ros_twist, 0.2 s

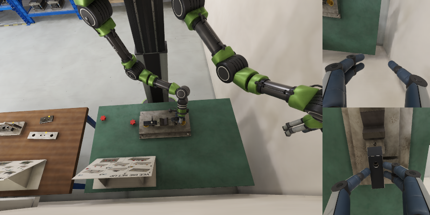R 412 172 973, 1 -12 -99, -100 -2 0, 27, tips 0 -21 144, 12 22 146, -12 22 146. L 673 610 1361, 0 0 -100, -2 100 0, 53, tips 0 36 146, 12 -34 147, -12 -34 147. Base. Camera 868 90 1997, -48 -3 -88, 4 100 -6

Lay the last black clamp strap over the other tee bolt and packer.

right_twist: {linear: {x: 0.003, y: 0.001, z: -0.007}, angular: {x: 0.00, y: 0.00, z: 0.00}}
right_gripper: {position: 0.012}
right_thumb: {thumb_x: 0.000, thumb_y: 0.000, thumb_z: 0.000}
right_index: {index_x: 0.000, index_y: 0.000, index_z: 0.000}
right_middle: {middle_x: 0.000, middle_y: 0.000, middle_z: 0.000}
left_twist: {linear: {x: 0.000, y: 0.000, z: 0.000}, angular: {x: 0.00, y: 0.00, z: 0.00}}
left_gripper: {position: 0.054}
left_thumb: {thumb_x: 0.000, thumb_y: 0.000, thumb_z: 0.000}
left_index: {index_x: 0.000, index_y: 0.000, index_z: 0.000}
left_middle: {middle_x: 0.000, middle_y: 0.000, middle_z: 0.000}
cmd_vel: {linear: {x: 0.000, y: 0.000}, angular: {z: 0.00}}
